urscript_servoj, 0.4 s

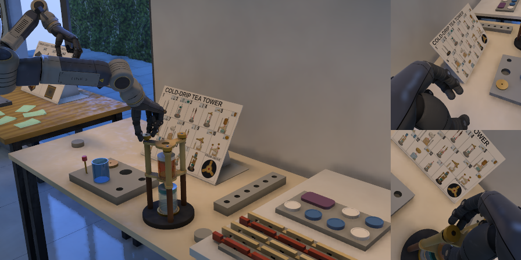R joints 95 69 -98 79 95 -50 -45, 429 -482 268, -1 -1 -100, 93 36 -1, 31, tips 15 24 124, 24 70 126, 6 69 125, -10 41 63, -22 39 57. L joints 26 33 -14 98 54 -107 -13, 463 157 396, -24 -35 -91, -82 58 0, 32, tips 15 -24 124, 24 -70 125, 6 -70 125, -10 -40 66, -21 -39 60. Torso joints 735. Base. Camera -240 -1643 772, 56 76 -35, 80 -60 -2
servoj([1.6597, 1.1968, -1.7036, 1.3811, 1.6576, -0.8716, -0.7814]) # right
rq_move(174) # right
set_thumb([0.015, 0.024, 0.124]) # right
set_index([0.024, 0.070, 0.126]) # right
set_middle([0.006, 0.069, 0.125]) # right
set_ring([-0.010, 0.041, 0.063]) # right
set_little([-0.022, 0.039, 0.057]) # right
servoj([0.4573, 0.5708, -0.2436, 1.7082, 0.9343, -1.8739, -0.2249]) # left
rq_move(171) # left
set_thumb([0.015, -0.024, 0.124]) # left
set_index([0.024, -0.070, 0.125]) # left
set_middle([0.006, -0.070, 0.125]) # left
set_ring([-0.010, -0.040, 0.066]) # left
set_little([-0.021, -0.039, 0.060]) # left
set_torso([0.735])
set_base([0.000, 0.000, 0.0000])

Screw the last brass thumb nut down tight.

servoj([1.3687, 1.2135, -1.5563, 0.9352, 1.9230, -1.4063, -1.6914]) # right
rq_move(175) # right
set_ring([-0.010, 0.041, 0.065]) # right
set_little([-0.021, 0.039, 0.059]) # right
servoj([0.4579, 0.5686, -0.2440, 1.7066, 0.9333, -1.8720, -0.2280]) # left
rq_move(170) # left
set_index([0.024, -0.071, 0.125]) # left
set_ring([-0.010, -0.040, 0.065]) # left
set_torso([0.736])
set_base([0.000, 0.000, 0.0002])
